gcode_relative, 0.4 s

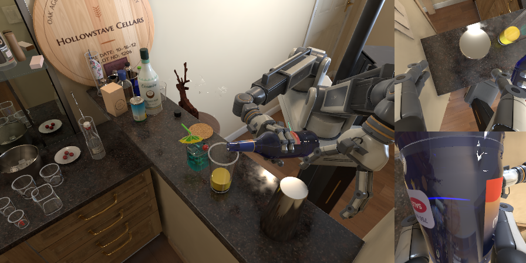R 288 474 144, -42 91 -2, -18 -6 98, 34, tips 0 -31 144, 12 20 144, -12 20 143. L 231 608 187, 38 17 -91, 42 -91 0, 119, tips 0 69 145, 12 -67 147, -12 -67 147. Camera 489 951 634, 6 -75 -66, -100 -8 0

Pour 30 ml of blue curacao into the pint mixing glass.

T1 G91 G1 X0.1 Y0.1 Z1.9 A-0.2 B0.5 C0.0 S18.8
T2 G91 G1 X0.0 Y0.0 Z0.0 A0.0 B0.0 C0.0 S119.2
